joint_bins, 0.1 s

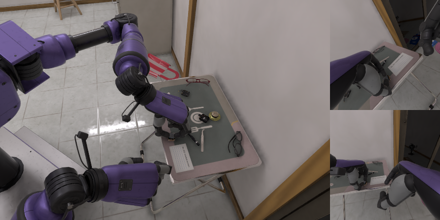R joints 78 -9 -49 96 35 -78 61, 749 344 87, -22 60 -77, 93 36 2, 19, tips 29 50 196, 29 115 198, 11 76 130, -17 70 115, -38 68 104. L joints 94 78 -65 132 50 -88 82, 737 536 15, 5 -2 -100, -87 -49 -3, 4, tips 29 -60 196, 31 -103 198, 11 -79 110, -18 -74 98, -39 -73 89. Torso joints 30. Camera 1003 58 844, -35 54 -76, 84 54 0

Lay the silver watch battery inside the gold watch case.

128 128 128 128 128 128 128 29 128 128 128 128 128 128 128 128 128 128 128 128 128 128 128 128 128 128 128 128 128 128 15 128 129 128 128 126 128 128 128 128 128 128 128 128 128 128 128
